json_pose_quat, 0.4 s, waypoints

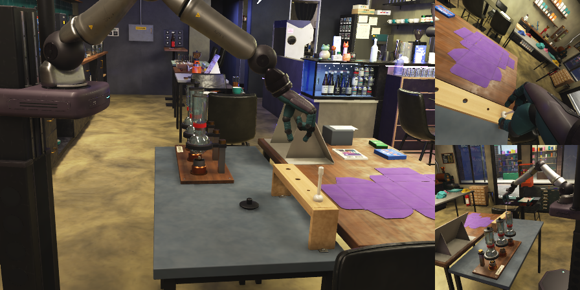R 750 -82 273, 0 0 -100, 100 1 0, 14, tips 15 26 125, 15 67 125, 6 44 75, -10 40 66, -22 39 60. Base. Camera 597 -1229 544, -6 96 -26, 100 7 3
{"arm": {"position": [0.750, -0.082, 0.273], "rotation": [0.002, -0.704, -0.711, 0.000], "gripper": 0.014, "thumb": [0.015, 0.026, 0.125], "index": [0.015, 0.067, 0.125], "middle": [0.006, 0.044, 0.075], "ring": [-0.010, 0.040, 0.066], "little": [-0.022, 0.039, 0.060]}, "base": [0.000, 0.000, 0.000]}

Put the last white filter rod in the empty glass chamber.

{"arm": {"position": [0.805, -0.151, 0.242], "rotation": [-0.002, -0.738, -0.674, 0.001], "middle": [0.006, 0.043, 0.075]}}
